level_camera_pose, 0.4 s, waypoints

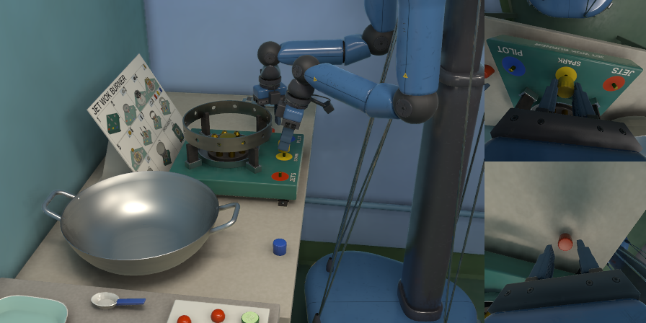R 72 811 1696, 0 100 0, 94 0 35, 45. L 103 762 1457, -24 97 4, -16 0 -99, 30. Base. Camera 866, -1 49 87, 100 2 0
R518703674500600500594500535045 L526691614476597504484500401030 B500500500

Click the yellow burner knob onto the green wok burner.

L526693614476597504484500401000
